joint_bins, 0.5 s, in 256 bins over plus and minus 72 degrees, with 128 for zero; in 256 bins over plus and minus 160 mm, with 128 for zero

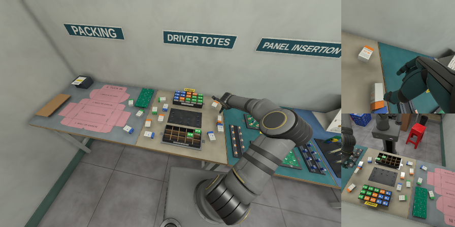R joints 44 46 44 95 94 -42 -81, 582 -137 126, 8 7 -99, 65 -76 -1, 32, tips 12 9 105, 13 70 105, 5 36 62. Torso joints 540. Base. Camera 15 167 752, 62 7 -78, 12 -99 0

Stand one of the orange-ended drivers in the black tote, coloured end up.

109 147 117 111 142 90 169 100 128 128 128 128 128 128 128 128 128 128 128 128 128
